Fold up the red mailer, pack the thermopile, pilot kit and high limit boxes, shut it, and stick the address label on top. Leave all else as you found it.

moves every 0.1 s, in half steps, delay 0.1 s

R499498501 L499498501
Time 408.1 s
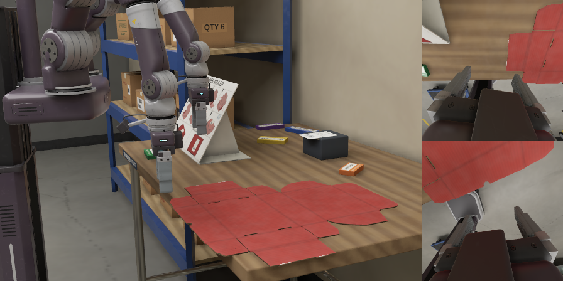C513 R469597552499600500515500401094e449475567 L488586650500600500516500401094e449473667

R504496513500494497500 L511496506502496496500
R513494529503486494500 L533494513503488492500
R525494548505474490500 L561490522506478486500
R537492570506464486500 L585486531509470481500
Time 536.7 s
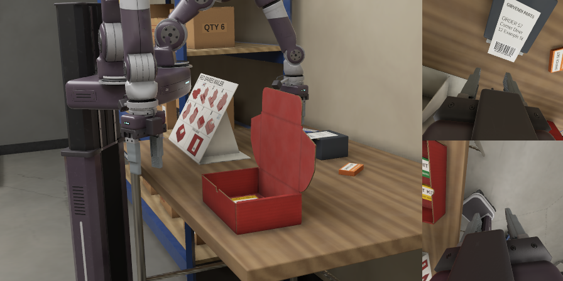C513 R459587549500600500434500425055e453463568 L570593708501600501552500414053e532478707

L525514621511498485500
L522512621511496485500
L522512621511496485500
L525512621511496485500
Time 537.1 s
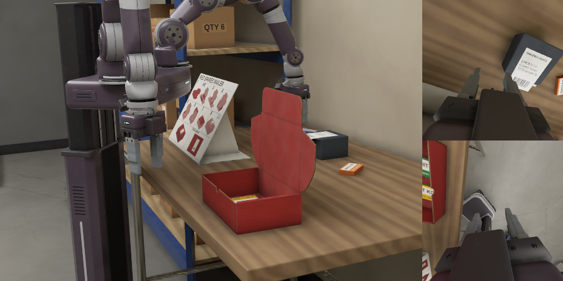C513 R459587550500600500434500425055e453463568 L576596734510599507554500416053e532482721

L522512621511496485500
L523512623511496485497
L523512623511496485497
L522512621509496486500
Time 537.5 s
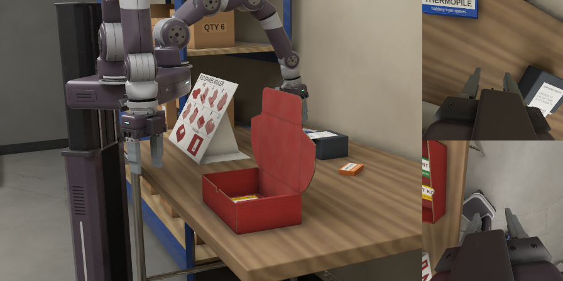C513 R459587550500600500434500425055e454463568 L581599759520597514556500417050e531488734

L522510621512496486500
L522510621512496486500
L520510617511496485500
L518508606509496486500
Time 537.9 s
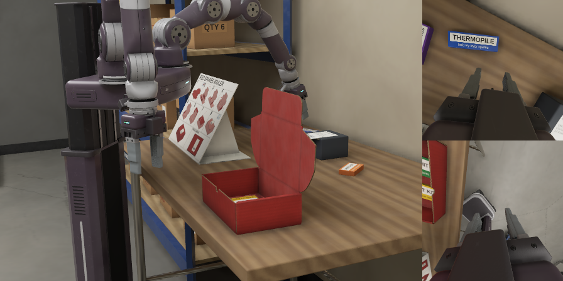C513 R459587550500600500434500425055e454463568 L586602785528594521559500419050e529499746

L513506583509498489500
L509502557506498492500
L504498529
hold
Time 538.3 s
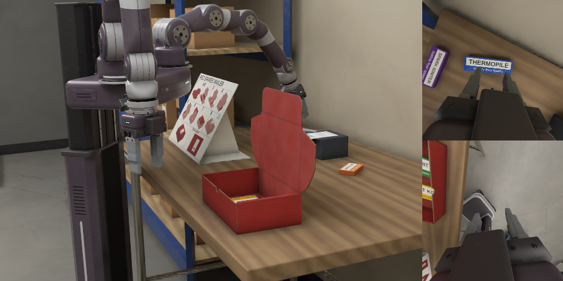C513 R459587550500600500434500425055e454463568 L589604804535590526560500420050e527510754

L499496501
hold
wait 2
L499498499
hold
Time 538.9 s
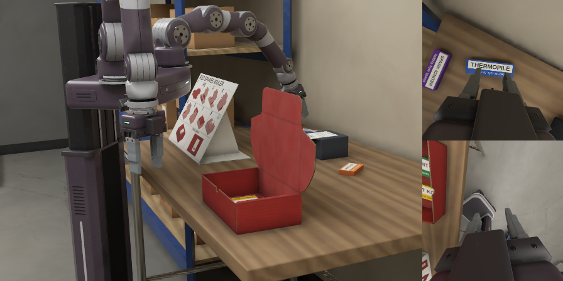C513 R459587550500600500434500425055e454463568 L589604804535590526560500420050e527510754

L497498497
hold
L499496499
hold
L504504504501498499500
L512518513504496496500
